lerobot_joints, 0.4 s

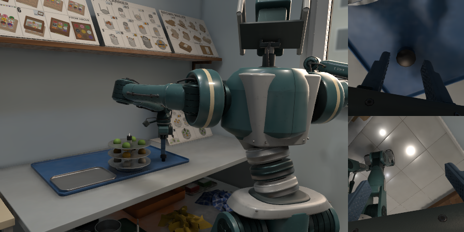R joints 44 103 -20 129 -67 102 -145, 269 -382 271, 0 0 -100, 0 -100 0, 110. L joints 93 42 -108 90 -88 73 123, 503 226 60, 0 -1 -100, 97 -24 0, 47. Torso joints 394. Base. Camera -722 510 419, 95 -26 -15, -26 -97 2
{"right_j1.pos": 44.1, "right_j2.pos": 103.2, "right_j3.pos": -20.5, "right_j4.pos": 129.3, "right_j5.pos": -66.8, "right_j6.pos": 102.2, "right_j7.pos": -145.4, "right_grip.pos": 100, "left_j1.pos": 92.5, "left_j2.pos": 42.2, "left_j3.pos": -108.3, "left_j4.pos": 89.7, "left_j5.pos": -87.6, "left_j6.pos": 73.3, "left_j7.pos": 123.2, "left_grip.pos": 43, "t1.pos": 393.7, "forward.pos": 0.0, "left.pos": 0.0, "turn_left.pos": 0.0}

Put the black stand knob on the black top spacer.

{"right_j1.pos": 44.1, "right_j2.pos": 103.2, "right_j3.pos": -20.5, "right_j4.pos": 129.3, "right_j5.pos": -66.8, "right_j6.pos": 102.2, "right_j7.pos": -145.4, "right_grip.pos": 100, "left_j1.pos": 89.8, "left_j2.pos": 41.3, "left_j3.pos": -108.9, "left_j4.pos": 88.3, "left_j5.pos": -89.2, "left_j6.pos": 70.8, "left_j7.pos": 123.2, "left_grip.pos": 43, "t1.pos": 393.7, "forward.pos": 0.0, "left.pos": 0.0, "turn_left.pos": 0.0}
